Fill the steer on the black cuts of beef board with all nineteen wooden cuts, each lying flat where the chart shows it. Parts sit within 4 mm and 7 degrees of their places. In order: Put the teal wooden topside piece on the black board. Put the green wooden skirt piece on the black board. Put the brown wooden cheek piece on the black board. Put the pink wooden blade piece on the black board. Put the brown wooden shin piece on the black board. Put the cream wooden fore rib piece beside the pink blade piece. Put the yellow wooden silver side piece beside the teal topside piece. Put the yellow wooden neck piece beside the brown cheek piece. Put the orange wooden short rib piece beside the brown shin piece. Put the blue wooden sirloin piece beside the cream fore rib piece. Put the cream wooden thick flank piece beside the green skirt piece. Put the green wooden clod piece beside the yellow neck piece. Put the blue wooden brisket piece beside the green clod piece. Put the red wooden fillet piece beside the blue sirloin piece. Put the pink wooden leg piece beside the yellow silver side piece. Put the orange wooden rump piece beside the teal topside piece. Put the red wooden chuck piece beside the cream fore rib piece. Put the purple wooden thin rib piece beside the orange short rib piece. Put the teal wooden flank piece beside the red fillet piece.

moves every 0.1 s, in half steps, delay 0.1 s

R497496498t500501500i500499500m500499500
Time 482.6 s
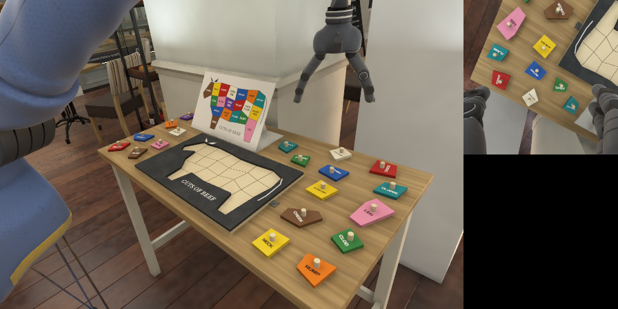C530 R563570439500600500405500532152t500408677i515590678m485590678e506459345

Rt500509500i500491500m500491500
R498494499t500512500i500488500m500488500
R498492499t500511499i500489499m500489499
Rt500508499i500490499m500490499
Rt500507500i500489500m500489500
Rt500506500i500488500m500488500
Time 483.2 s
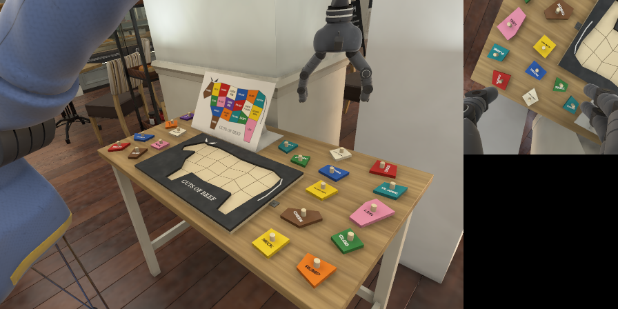C530 R563569439499600500405500532131t500422676i515575678m485575678e506458345

Rt500506500i500488500m500488500
Rt500507500i500488500m500488500
Rt500508500i500488500m500488500
R494494499t500508500i500488500m500488500
Rt500509500i500488500m500488500
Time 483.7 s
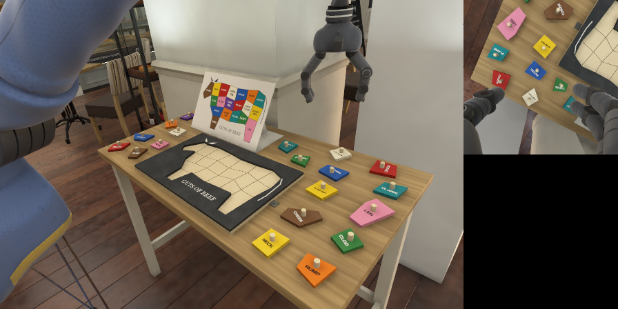C530 R563569439499600500405499532099t500434677i515555678m485555678e506458345

R495494497t500509500i500488500m500488500
R497496498t500510500i500488500m500488500
Rt500510500i500488500m500488500
Rt500510500i500488500m500488500
Rt500512500i500488500m500488500 B499501501
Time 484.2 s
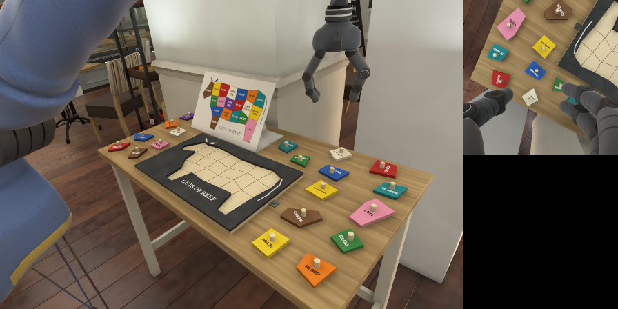C530 R562569439499600500405499532070t500447677i515539678m485539678e506458345

Rt500512500i500488500m500488500 B496504510
Rt500512500i500490500m500490500 B490510525
Rt500512500i500495500m500495500 B484516541
Rt500512500i500497500m500497500 B478522554
Rt500512500 B474526563
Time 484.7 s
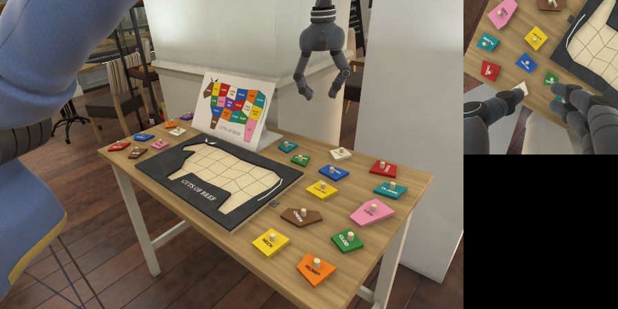C530 R553569451499600500403499525037t500464677i515524678m485524678e502458354

Rt500507498i500492498m500492498 B471528570
Rt500503500i500499500m500499500 B470528571
Rt500507498i500495499m500495499 B472527568
Rt500514495i500492497m500492497 B476524560
Rt500500501i500503501m500503501 B481519548
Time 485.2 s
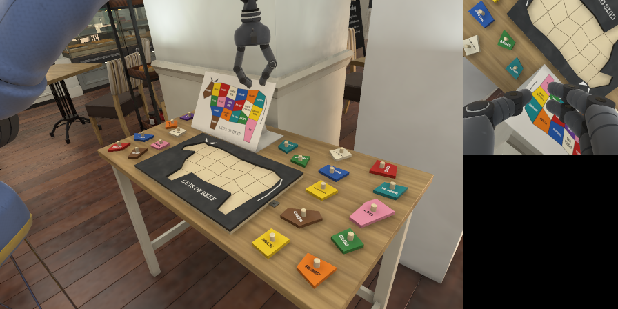C530 R509568491500600500400500501021t500476676i515520677m485520677e483458384

B487513532
Ri500507502m500507502 B494507516
Rt500497501
hold
hold
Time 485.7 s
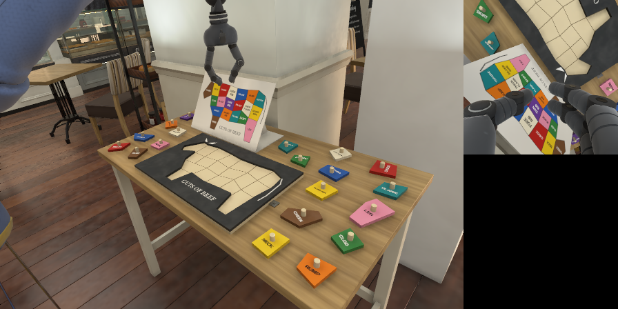C530 R488569504500600500400500491023t500477677i515522678m485522678e473458396

hold
R498498492500498500500
R504508481500492500500
R514524462500482500500
R522538443500472500500
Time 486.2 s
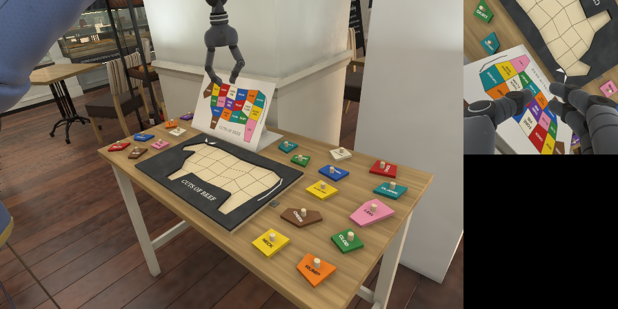C530 R489570502499600500401499487023t500476677i515522678m485522678e475459392

R531550425500462500500
R538556418500458500500
R543560416501456498500
R550562420499456497500
R559562428498454499500
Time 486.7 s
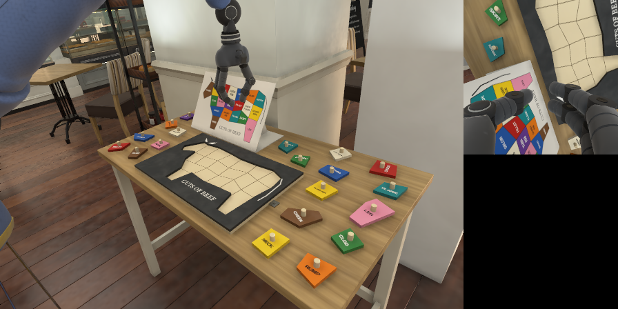C530 R499585483500600500412500453023t500476677i515522678m485522678e480464377

R569560439500454500500
R580560459501456498500
R586560481501456498500
R585558509499456497500
R581554532499456497500
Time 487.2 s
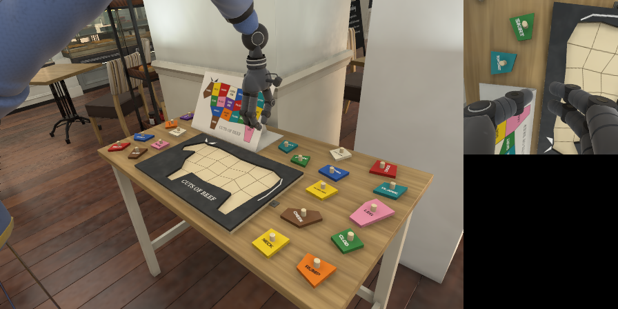C530 R517601472499600500435500424023t500476677i515522678m485522678e483468376

R571542549501458498500
R560532552501462498500
R541526541502470497500
R523526528502480497500
R508522514
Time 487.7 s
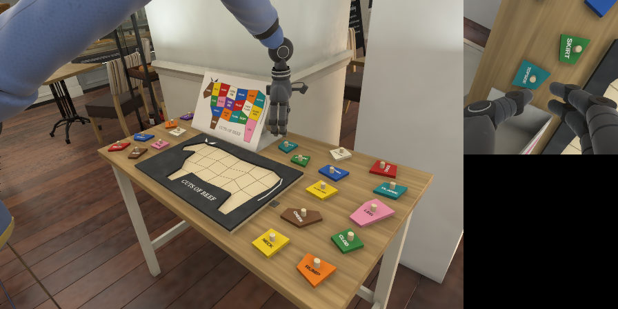C530 R535614483500600499467499406023t500476677i515522678m485522678e485477395

R501514505
R499506502
hold
R497496498
hold
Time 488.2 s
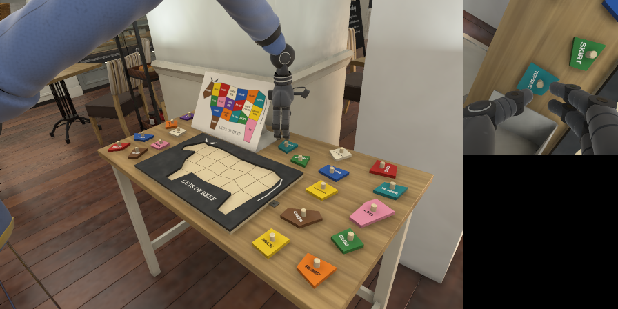C530 R536617485500600500469500405023t500476677i515522678m485522678e486478396

R498498499t500505500i500496500m500496500
R500506500i500495500m500495500
R500516500t500505500i500495500m500495500
R500526500t500505500i500495500m500495500
R498532499t500505500i500495500m500495500
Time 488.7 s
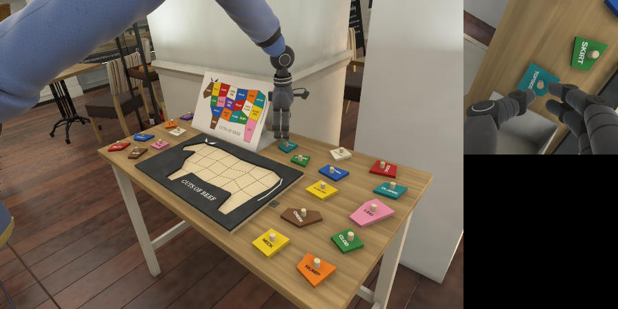C530 R536619485500600500469500405014t500481677i515518678m485518678e487480397

R498528499t500505500i500495500m500495500
R497518498t500505500i500495500m500495500
R497506498t500501500i500498500m500495500
R497500498i500499500m500495500
Rt500503499i500497499m500499500
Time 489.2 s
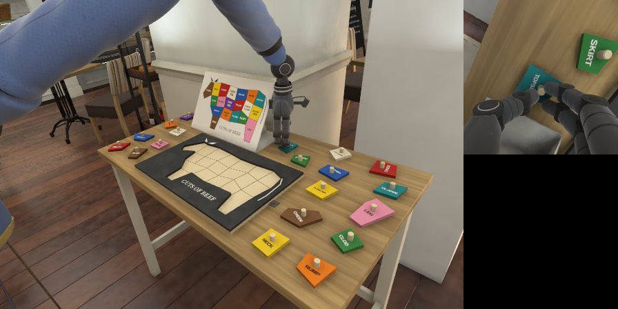C530 R536625485500600500469500405004t500486677i515514679m485511678e488484398

Rt500506498i500495498m500499499
hold
Ri500494498m500499499
R498488496
R498480496
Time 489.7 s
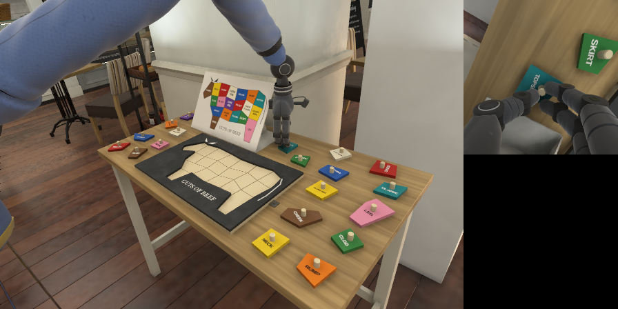C530 R536625485500600500469500405002t500487677i515514679m485508677e488483398

R498466499
R498458499
R498460499
R497472498
R499484497
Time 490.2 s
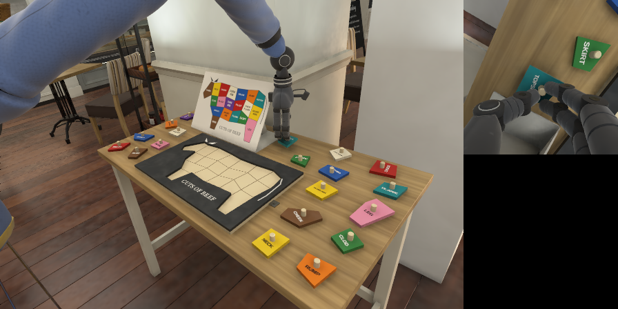C530 R536618485501600500469500405001t500487677i515514679m485508677e486479397

R499492497
hold
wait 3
R496496500
hold
hold
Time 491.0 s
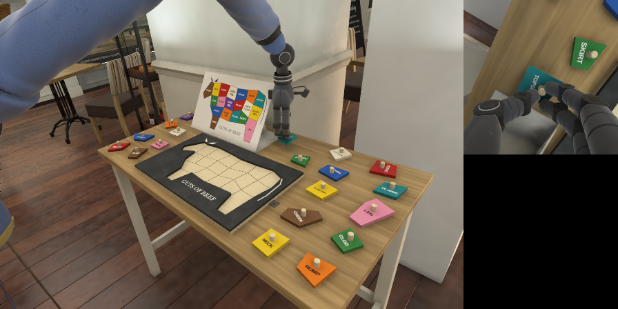C530 R536617485500600500469500405001t500487677i515514679m485508677e486478397

R498496499
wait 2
R496488495500504500500
R496480491500512500500
R494472483502528501500
R491470472502546501500
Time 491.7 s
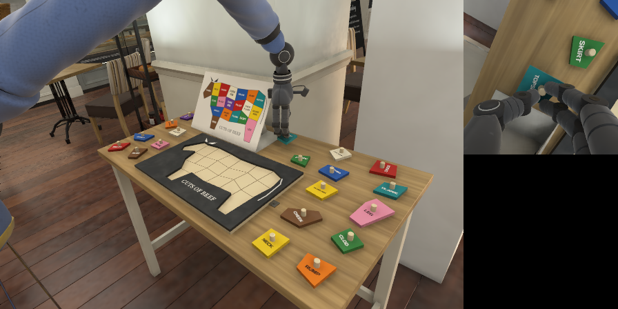C530 R536615485500600500463500407001t500487677i515514679m485508677e486478394

R488476462500560500500
R485486459498570499500
R486496457497574501500
R486498457499574502500
R488498458499572502500
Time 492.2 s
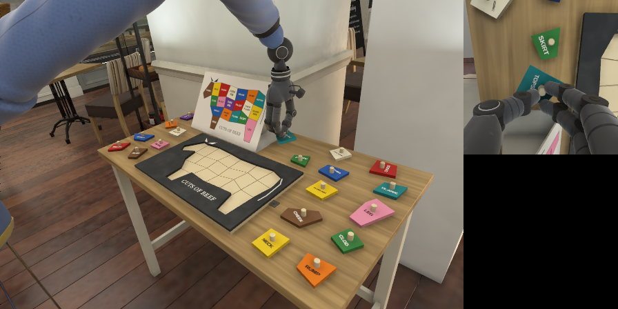C530 R533611476500600500421500438001t500487677i515514679m485508677e489480383

R486496457497574501500e511518467
R486496457497574501500
R485496459497574501500
R488496458499572502500
R488498458499572502500
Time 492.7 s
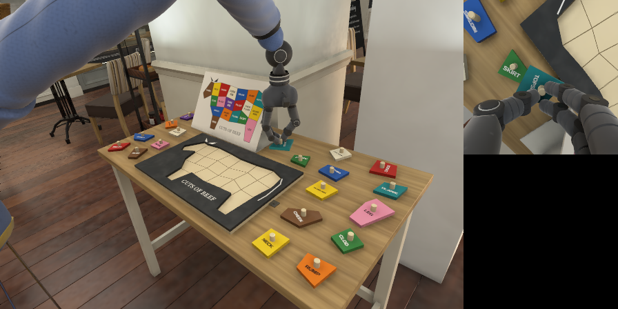C530 R530611465499600499400499507001t500487677i515514679m485508677e491484368

R488496458499574502500
R486496457499574502500
R486496457499574502500
R486496457499574502500
R486498457499574502500
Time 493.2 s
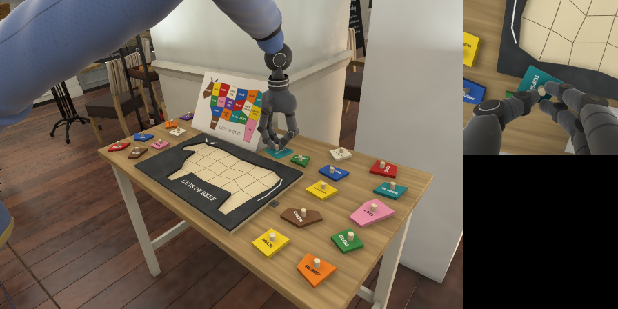C530 R527611455498600500422498562001t500487677i515514679m485508677e492485358

R486498457499574502500
R486496457499574502500
R488496458501574503500
R486496457502572501500
R486498457500572500500
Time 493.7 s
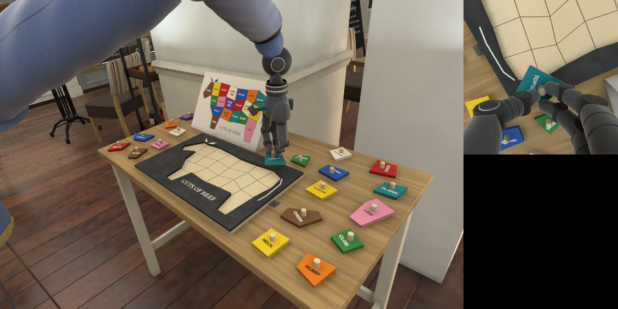C530 R524611444497600502478498598001t500487677i515514679m485508677e490487345

R485496459500572500500
R486498461499568502500
R491500469499554502500
R492504479500538500500
R496516488500520500500
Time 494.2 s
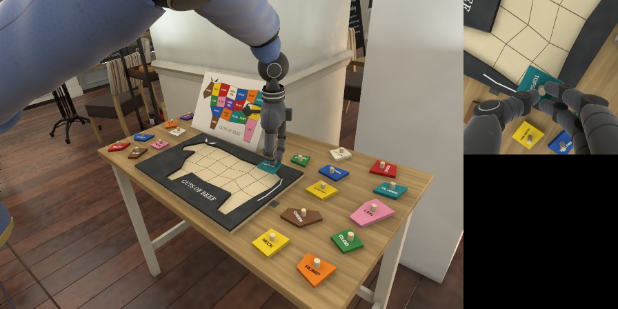C530 R521611434498600503537498593001t500487677i515514679m485508677e488489333

R498522496500508500500
R498520499
R497512501
R497504501
hold
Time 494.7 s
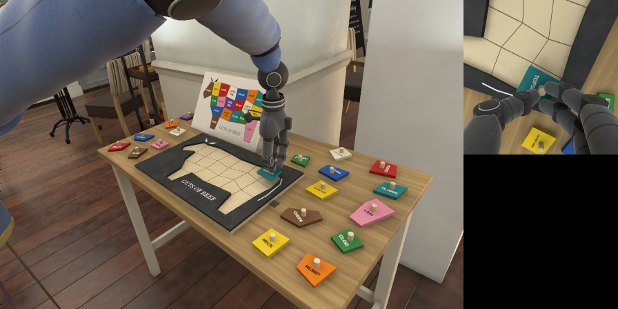C530 R521616433498600504546498589001t500487677i515514679m485508677e489491332

hold
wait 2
Rt500504499i500493497
R500498500
hold
hold
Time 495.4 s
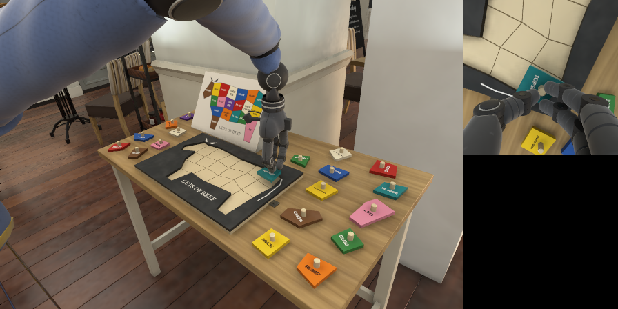C530 R521617433498600504546498589001t500487677i515514679m485508677e489491332

hold
R497500501500502500500
R497504501498502499500
R497510501
R497512501
R498512499
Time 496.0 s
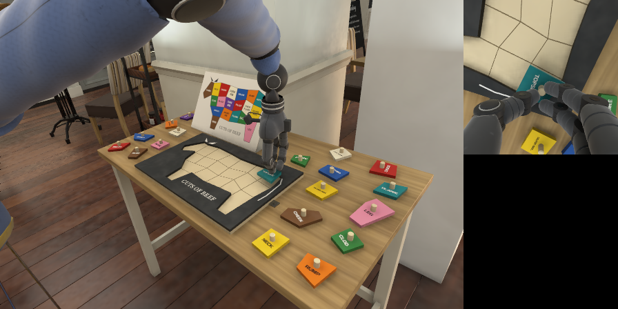C530 R521619433499600503547498588001t500487677i515514679m485508677e490492334

R498512499
R498510499
R497508501
R497504501
hold
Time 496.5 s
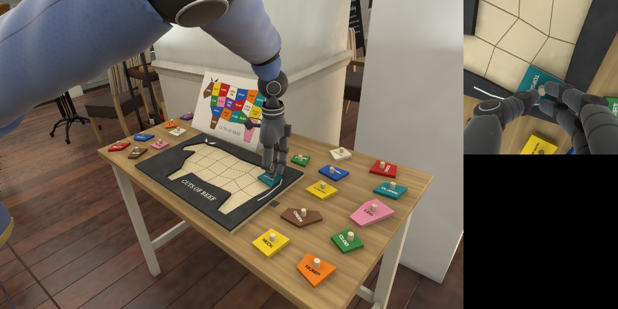C530 R521622433499600503547498588001t500487677i515514679m485508677e490493334

R498498499
hold
hold
Rt500503499i500495498
Rt500501500i500498500
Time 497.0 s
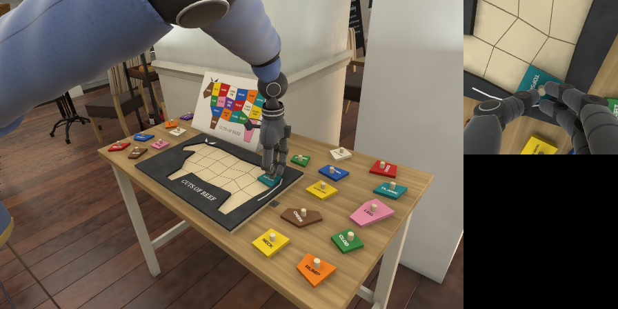C530 R521623433499600503547498588001t500487677i515514679m485508677e490493334

Rt500499500i500501500m500501500
Rt500498500i500502500m500503500
Rt500496500i500503500m500504500
Rt500495499i500504499m500505500
Rt500490499i500509499m500511500
Rt500492500i500505500m500510501
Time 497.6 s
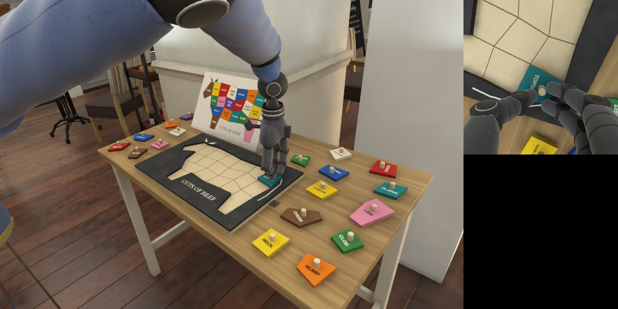C530 R521623433499600503547498588014t500481677i515520678m485514677e490493334

Rt500495500i500503500
Rt500499500
R498494499
R498484499
R501468503m500501500
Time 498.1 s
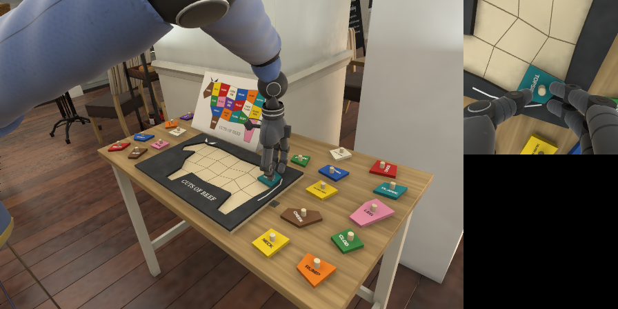C530 R521622433499600503547498588023t500476677i515523678m485521678e490493334

R512452512
R527442525
R555456552498498499500
R577476574496498500500
R590496587497496498500e538550611
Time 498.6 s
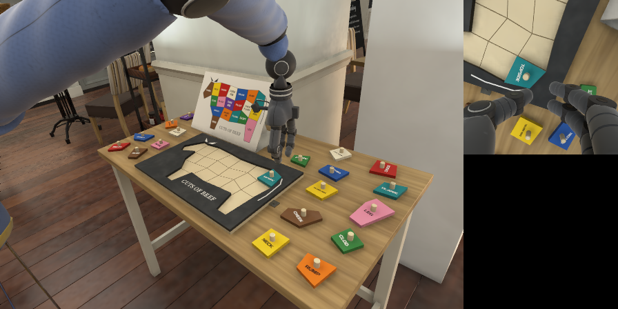C530 R529611441499600502546498589024t500476677i515523678m485522678e491491339

R585506584498496496500
R565524562
R540538538
R519536516499500497500
R505524503e504510524
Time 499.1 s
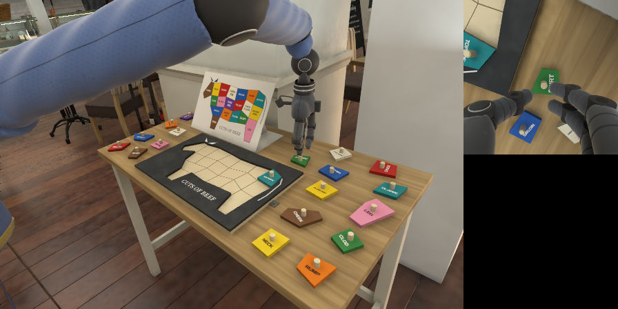C530 R547617457499600500545500590024t500476677i515523678m485522678e498503361

R500510500
hold
R498498499
hold
hold
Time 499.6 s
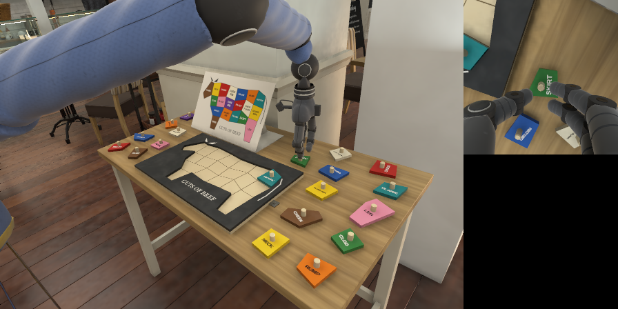C530 R547620458500600500544500590024t500476677i515523678m485522678e498503364

hold
R498496496
hold
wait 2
R498502499t500506500i500494500m500495500
R498508499
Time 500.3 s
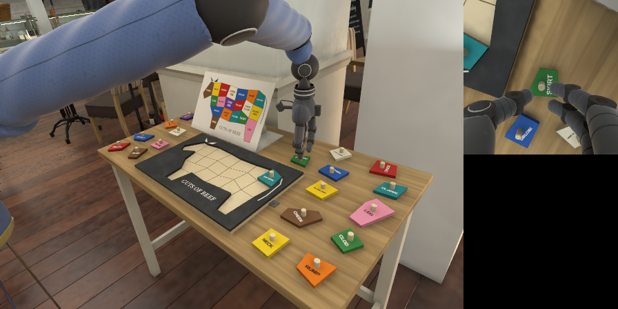C530 R547620458500600500545500590023t500476677i515523678m485522678e498503363

R498516499t500506500i500494500
R499518497t500506500i500494500m500495500
R498514499t500505500i500494500m500495500
R498508499t500506500i500494500m500495500
R497504498t500501500i500499500m500495500
